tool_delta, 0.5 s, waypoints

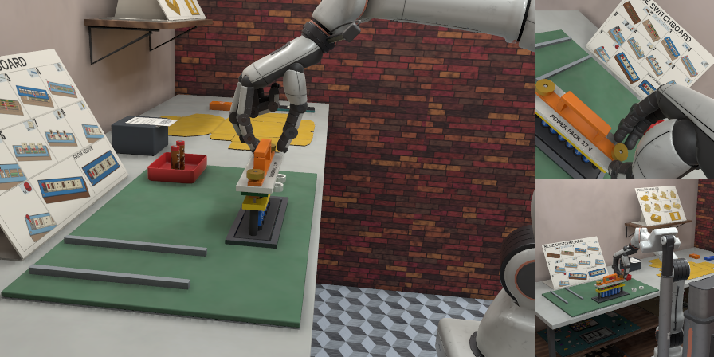R 12 236 964, 0 100 1, -100 0 -3, 28, tips 21 42 176, 33 91 178, 9 91 178, -14 60 84, -31 57 78. Base. Camera 368, 1 30 95, 100 -4 0

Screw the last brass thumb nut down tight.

R499501501499501444501t499500500i500501500m500500500r500498508l501498506 B500500500
